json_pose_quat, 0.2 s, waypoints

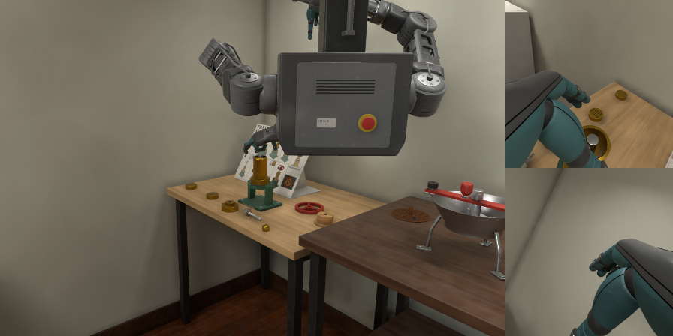R 517 14 694, 52 1 -85, 84 -19 51, 96, tips 15 -12 123, 21 106 124, 4 106 125, -13 107 122. L 445 207 236, 66 10 -75, 16 -99 2, 96, tips 15 12 123, 24 -104 125, 7 -106 125, -10 -40 66. Base. Camera -1128 220 564, 97 1 -25, 1 -100 0
{"right": {"position": [0.517, 0.014, 0.694], "rotation": [0.169, 0.742, 0.614, 0.211], "gripper": 0.096, "thumb": [0.015, -0.012, 0.123], "index": [0.021, 0.106, 0.124], "middle": [0.004, 0.106, 0.125], "ring": [-0.013, 0.107, 0.122]}, "left": {"position": [0.445, 0.207, 0.236], "rotation": [0.021, -0.931, -0.080, -0.355], "gripper": 0.096, "thumb": [0.015, 0.012, 0.123], "index": [0.024, -0.104, 0.125], "middle": [0.007, -0.106, 0.125], "ring": [-0.010, -0.040, 0.066]}, "base": [0.000, 0.000, 0.000]}

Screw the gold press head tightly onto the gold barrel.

{"left": {"position": [0.443, 0.212, 0.236], "rotation": [0.018, -0.932, -0.095, -0.348], "thumb": [0.015, 0.010, 0.124], "index": [0.024, -0.103, 0.125], "middle": [0.007, -0.104, 0.125], "ring": [-0.010, -0.041, 0.066]}}
